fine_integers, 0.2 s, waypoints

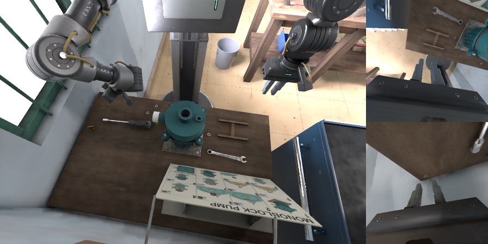R 277 -400 56, -24 -64 -73, 94 -35 0, 26. L 409 259 281, -1 0 -100, -11 -99 0, 19. Base. Camera 770 -37 758, -45 1 -89, -1 100 1
27749,-39976,5632,21257,14848,-8340,2629,40902,25935,28123,31326,-1658,-94,1869,0,0,0

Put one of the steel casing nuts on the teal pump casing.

26663,-41208,4731,20809,16593,-6869,2629,40822,25877,28157,31331,-1659,-79,1869,5,0,-1
